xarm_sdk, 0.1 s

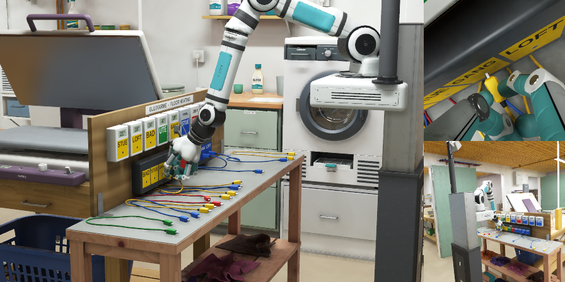R 626 248 56, 60 4 -80, -80 -5 -60, 39, tips 0 28 100, 12 3 142, 16 22 108, -16 22 108, -11 1 141. Base. Camera -345 2207 562, 38 -91 -18, -92 -38 0
arm.set_servo_cartesian([625.7, 248.1, 55.5, -142.9, -0.1, -86.2])
arm.set_gripper_position(209)
arm.move_thumb(0.0, 28.3, 100.4)
arm.move_index(11.8, 3.0, 141.6)
arm.move_middle(16.0, 21.8, 108.0)
arm.move_ring(-16.0, 21.8, 108.5)
arm.move_little(-10.8, 1.1, 141.5)
base.move(0.0, 0.0, 0.0)

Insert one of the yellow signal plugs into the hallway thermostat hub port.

arm.set_servo_cartesian([629.3, 247.8, 56.1, -142.7, -0.1, -86.2])
arm.set_gripper_position(207)
arm.move_thumb(0.0, 28.3, 100.5)
arm.move_index(-3.8, 0.2, 132.3)
arm.move_middle(16.0, 21.9, 108.1)
arm.move_ring(-15.7, 22.1, 107.7)
arm.move_little(4.0, 0.0, 132.6)
base.move(0.2, 0.2, 0.0)
